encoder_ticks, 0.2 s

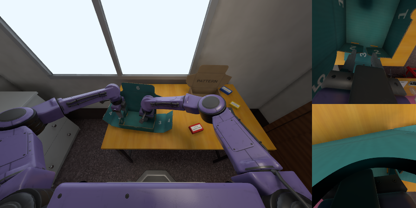R joints 86 -1 62 66 -62 -64 91, 510 75 775, 3 14 -99, -15 -98 -14, 0. L joints 88 48 75 93 -66 -88 -29, 525 238 843, -1 0 -100, -99 16 1, 47. Torso joints 746. Base. Head 0 52. Camera 119 -1 1456, 62 0 -78, 0 -100 0
3026,2037,2753,2798,1341,1316,3085,0,3045,2599,2903,3103,1296,1047,1722,47,746,0,0,2048,2049,2639

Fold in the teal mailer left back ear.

3008,2027,2752,2771,1343,1317,3071,0,3029,2591,2901,3083,1284,1067,1704,48,745,0,0,2048,2050,2639
